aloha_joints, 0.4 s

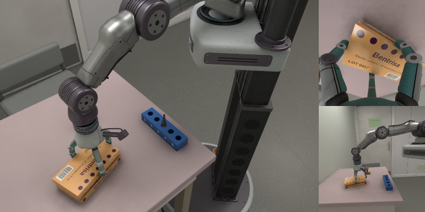R joints -47 86 43 51 -15, 393 364 926, 0 0 -100, 47 88 0, 101, tips 0 -56 124, 50 29 123, -50 29 123. Torso joints 831. Camera 184 796 1563, 5 -71 -70, -100 -8 0
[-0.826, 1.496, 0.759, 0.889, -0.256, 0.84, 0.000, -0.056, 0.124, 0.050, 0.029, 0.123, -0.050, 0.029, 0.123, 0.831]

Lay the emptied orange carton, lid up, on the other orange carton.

[-0.827, 1.512, 0.742, 0.889, -0.255, 0.72, 0.000, -0.055, 0.124, 0.044, 0.027, 0.124, -0.044, 0.027, 0.124, 0.831]
